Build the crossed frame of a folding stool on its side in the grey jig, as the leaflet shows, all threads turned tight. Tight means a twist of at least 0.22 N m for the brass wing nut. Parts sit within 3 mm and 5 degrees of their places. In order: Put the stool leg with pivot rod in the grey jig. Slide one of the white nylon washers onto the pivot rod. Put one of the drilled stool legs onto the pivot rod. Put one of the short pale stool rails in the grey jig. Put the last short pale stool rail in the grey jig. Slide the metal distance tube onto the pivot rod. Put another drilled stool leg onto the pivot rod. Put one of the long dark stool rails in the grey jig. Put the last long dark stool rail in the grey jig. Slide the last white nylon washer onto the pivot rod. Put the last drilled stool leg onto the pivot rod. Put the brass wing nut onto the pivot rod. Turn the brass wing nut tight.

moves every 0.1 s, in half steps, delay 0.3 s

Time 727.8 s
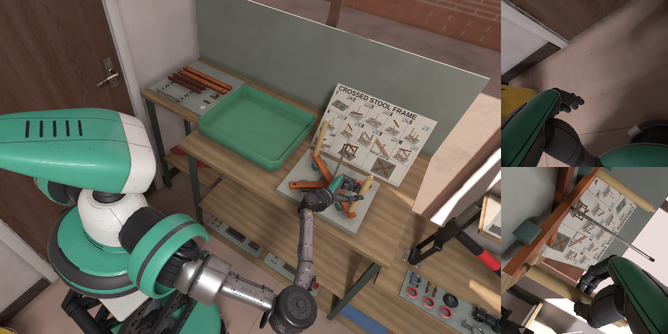C549 R605704403598516492507503600015t514531624i523561625m505561625r490543556l478542551e535685302 L350877401540588476587455482096t515512623i521394624m504394625r487393622l472396602e362741392

R499508502
R498508499
R498508499
R500506500
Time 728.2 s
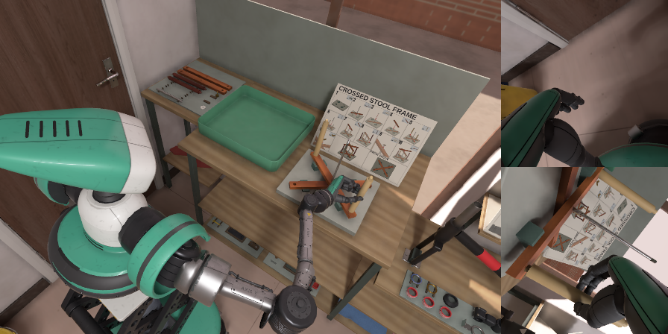C549 R605706403598516492507503600015t514531624i523561625m505561625r490543556l478542551e535685302 L350877401540588476587455482096t515512623i521394624m504394625r487393622l472396602e362741392

hold
hold
Rt503528490i499488496m500488495
Rt501510498i500496499m500496499
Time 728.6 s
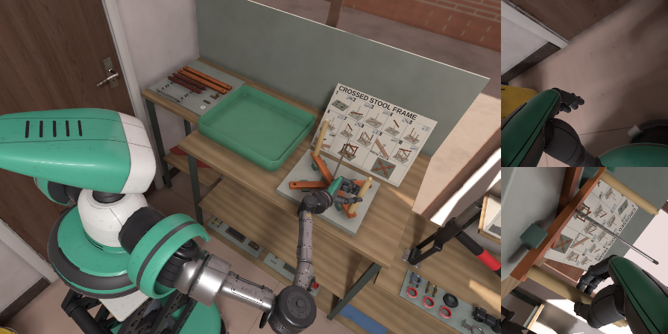C549 R605707403598516492507503600015t514531624i523561625m505561625r490543556l478542551e535686302 L350877401540588476587455482096t515512623i521394624m504394625r487393622l472396602e362741392

Rt500499500i500501500m500501500
Ri499502500
Rt500499499i499502500m500502500
Rt500499500i500502500m500502500
Rt501495500i500505500m500506500r500499501l500499501
Rt501491500i500509500m500509500r500499502
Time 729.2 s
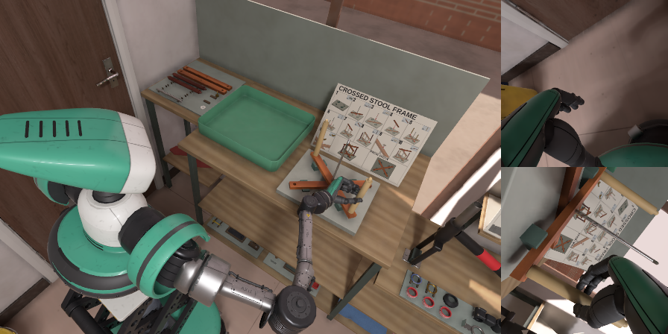C549 R604707403598516492507503600019t514528625i523563625m506563625r490543556l478542551e535686302 L350877401540588476587455482096t515512623i521394624m504394625r487393622l472396602e362741392

Rt501494500i500507500r500498506l501498505
Rr500499504l501499503
Rm501501500r500497505l501499506
Rr500498504
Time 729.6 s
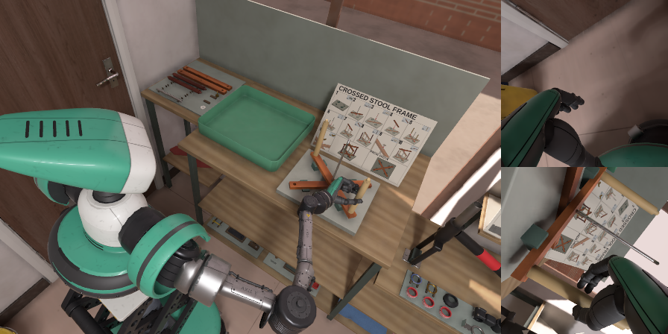C549 R605708403598516492507503600026t514526625i523566625m506567625r490542556l478541551e535686302 L350877401540588476587455482096t515512623i521394624m504394625r487393622l472396602e362741392

R496500500l500499504
R477500503r500500502l500500502
R454498503l500500501
R436492506r500501501
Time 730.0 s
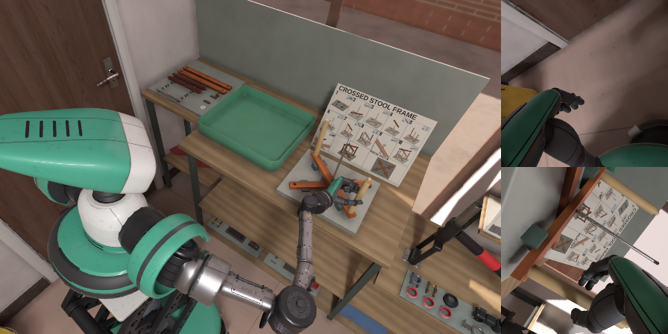C549 R605707403598516492507503600036t514521625i523572625m506572625r490540562l479540556e535686302 L350877401540588476587455482096t515512623i521394624m504394625r487393622l472396602e362741392

R424488511502500501500r500501501
R418490530514500513500r500501501
R416494554525502527500
R417498570534500536500e507528552
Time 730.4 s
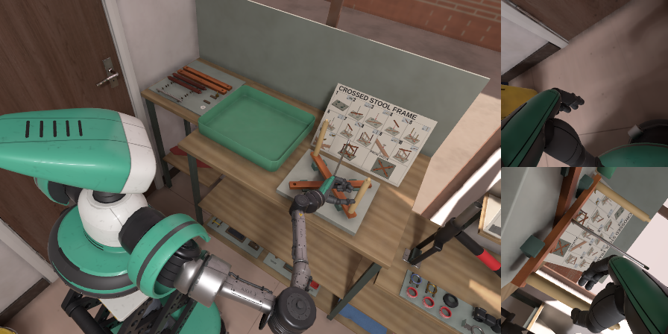C549 R596707404598516493507502600036t514521625i523572625m507572625r490539565l478539559e535686301 L350877401540588476587455482096t515512623i521394624m504394625r487393622l472396602e362741392

R421502576539500540500e504530557
R425504578542500543500
R425504578542500543500
R425506576542500542500
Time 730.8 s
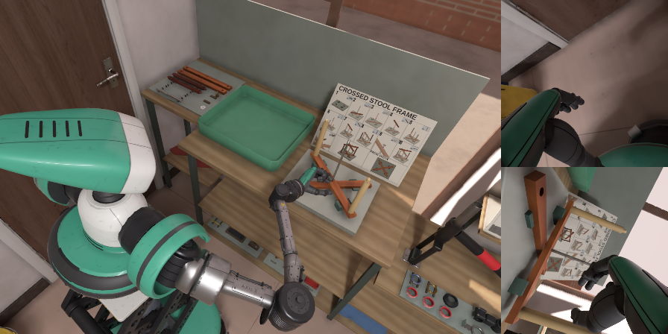C549 R578706414594533496508487599036t514521625i523572625m507572625r490540566l478539559e535690307 L350877401540588476587455482096t515512623i521394624m504394625r487393622l472396602e362741392

R425506576542500542500
R427508577542498543500e485540557
R425508576542498542500e479538556
R426508574542500542500
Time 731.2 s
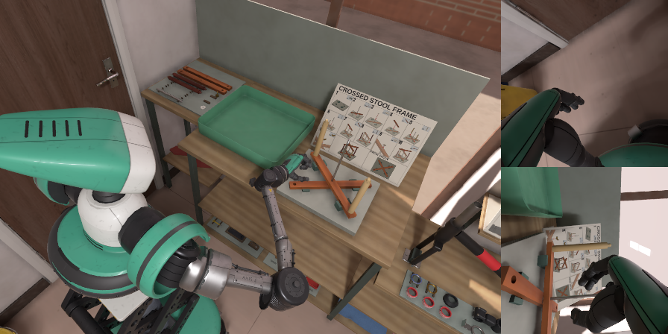C549 R561708431579560511517462591036t514521625i523572625m507572625r490540566l478539559e534699320 L350877401540588476587455482096t515512623i521394624m504394625r487393622l472396602e363741393

R427508572541500541500
R430512571539498540500
R434508567538498537500
R443508557533500533500e463534538
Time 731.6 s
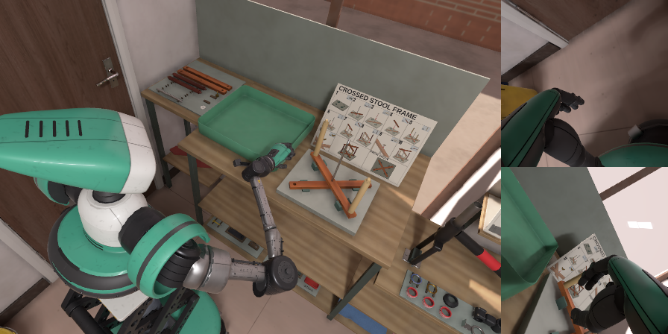C549 R545710447557575532532443576036t514521625i523572625m507572625r490540566l478539559e529708333 L350877401540588476587455482096t515512623i521394624m504394625r487393622l472396602e363741392

R452508546527500528500
R464506536521500521500
R472504527517500515500
R484502515
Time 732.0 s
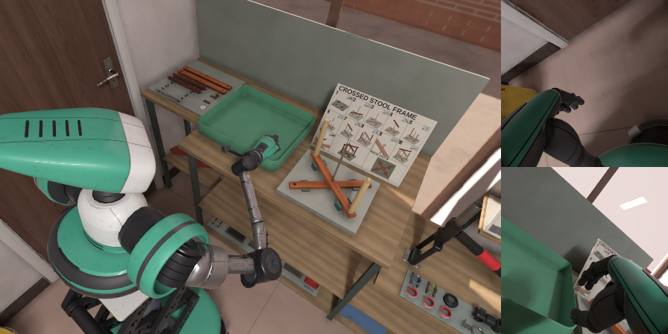C549 R531712461537578551547437561036t514521625i523572625m507572625r490540566l479539559e521717343 L350877401540588476587455482096t515512623i521394624m504394625r487393622l472396602e363741392

hold
R500500500500500500500
hold
Ri501501500
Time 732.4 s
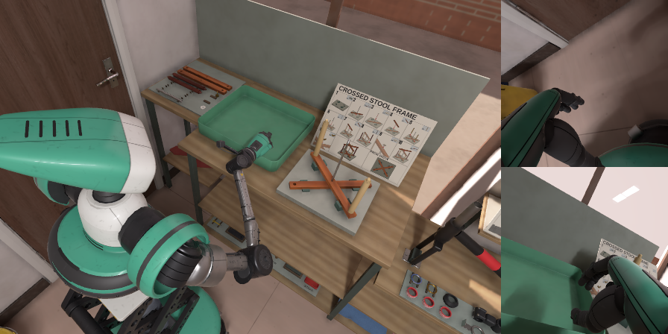C549 R524713469526574562557436552036t514521625i523572625m507572625r490540566l479539559e515721347 L350877401540588476587455482096t515512623i521394624m504394625r487393622l472396602e362741392

Rt500497500i500505501m499496498
Rt500487501i497516502m498483487
Rt500475501i495523501m499473469
Rt501474499i495527498m500476460
Rt501479497i494519496m501488466
Ri496510497m501497482
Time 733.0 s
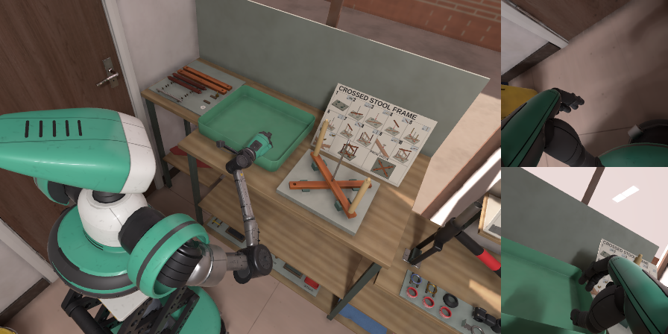C549 R524713469526574562557436552040t514517625i523578627m505566622r490540566l479539559e515721347 L350877401540588476587455482096t515512623i521394624m504394625r487393622l472396602e362741392

Rm501499493
Rm500501495
hold
B504504506
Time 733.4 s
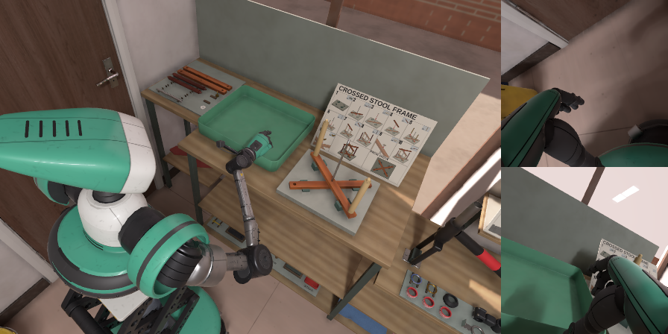C549 R524713469526574562557436552068t515491624i517604624m506543581r490540566l479539559e515721347 L350877401540588476587455482096t515512623i521394624m504394625r487393622l472396602e362741392

B511512517
B518521530
B524529541
B530536550
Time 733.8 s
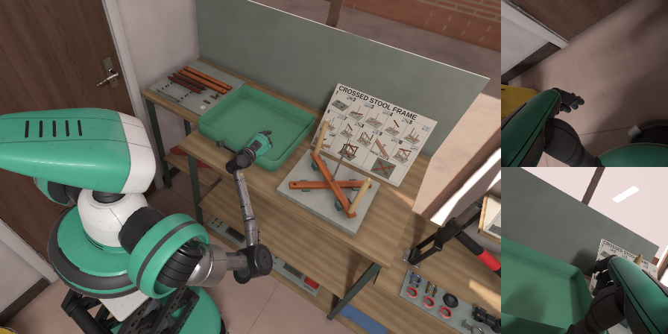C549 R523713469526573563557436552072t515488623i515606624m506544574r490540566l479539559e515721348 L350877401540588476588455482096t515512623i521394624m504394625r487393622l472396602e362741393

B535542558
B538546565
B540549569
B540551571
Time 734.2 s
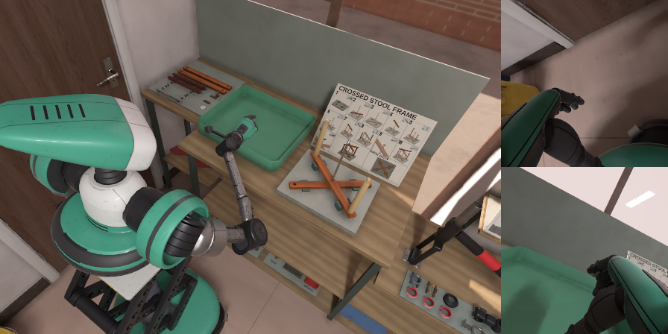C549 R505713496519574565550436558072t515488623i515606624m506544574r490540566l479539559e511721374 L341877409543588481589455492096t515512623i521394624m504394625r487393622l472396602e354741401

B540551570
B538548566
B535543560
B531537553
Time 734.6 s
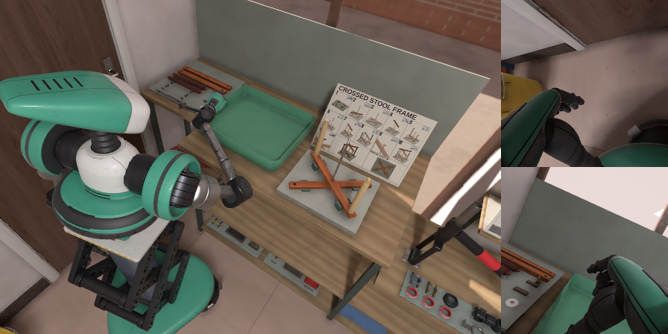C549 R473714532507574567540436566072t515488623i515606624m506544574r490540566l479539559e498721419 L326877417545588488589455508096t515512623i521394624m504394625r487393622l472396602e338741413

B526530544
B520523532
B513514520
hold
